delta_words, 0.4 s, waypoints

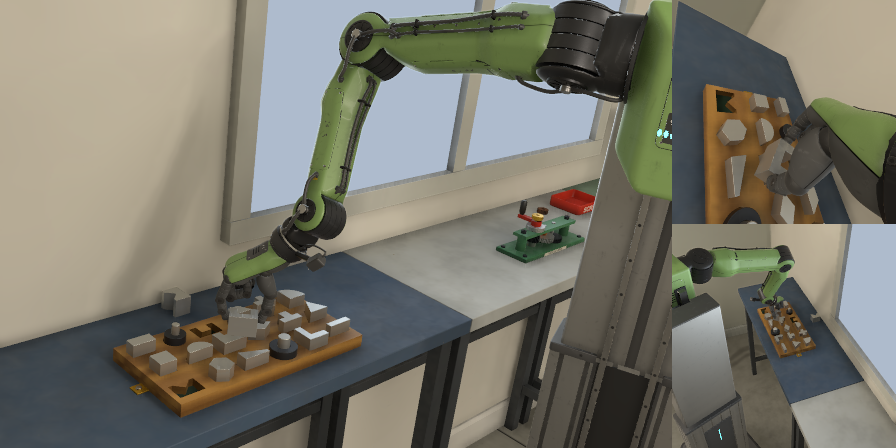R -78 683 1267, -2 99 14, -100 -2 -6, 28, tips 15 17 125, 15 75 125, 7 45 62, -10 43 55. Camera 786, 4 37 93, 99 -12 0

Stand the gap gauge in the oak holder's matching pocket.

R left 52 up 2 away 13 tipnear 1 ccw 16 tipright 6 close 15t501520496i502481496m500500500r500499500
